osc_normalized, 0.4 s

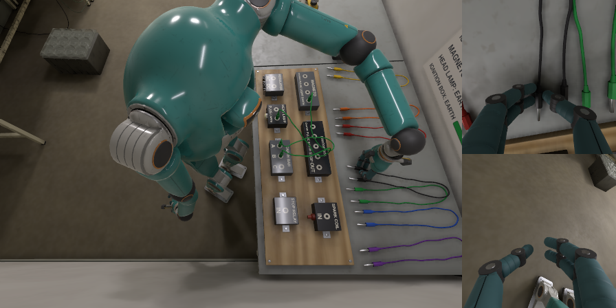R -128 -315 360, -67 7 -74, -38 82 43, 17, tips 0 -18 145, 12 16 146, -12 16 146. L 572 124 797, 1 1 -100, 24 -97 -1, 10, tips 0 14 145, 12 -12 147, -12 -13 147. Base. Camera 314 -301 1580, -22 29 -93, 87 50 -5

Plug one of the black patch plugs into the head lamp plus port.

[0.000, 0.000, 0.000, 0.000, 0.000, 0.000, 0.73, 0.000, 0.000, 0.000, 0.000, 0.000, 0.000, 0.000, 0.000, 0.000, -0.003, 0.003, -0.005, 0.000, 0.000, 0.000, 1.00, 0.000, -0.055, -0.028, 0.000, 0.045, -0.017, 0.000, 0.042, -0.017, 0.000, 0.000, 0.000]
